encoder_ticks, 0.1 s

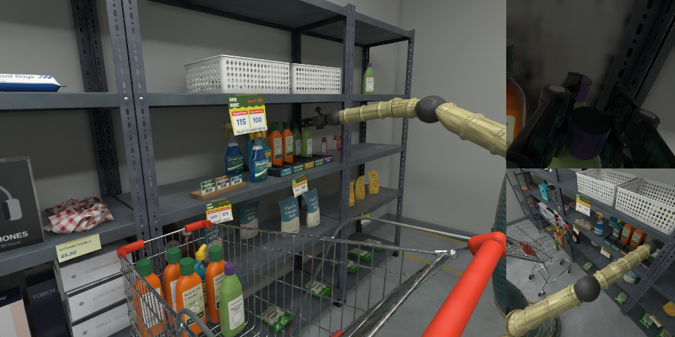R joints 118 21 26 41 -129 -3 96, 1230 -414 609, 99 -4 -13, -4 -100 0, 28. Torso joints 519. Base. Camera 44 966 709, 76 -61 -21, -63 -77 -4
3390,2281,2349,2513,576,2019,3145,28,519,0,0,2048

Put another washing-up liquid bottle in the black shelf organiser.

3384,2291,2374,2517,562,2012,3136,0,520,0,0,2048
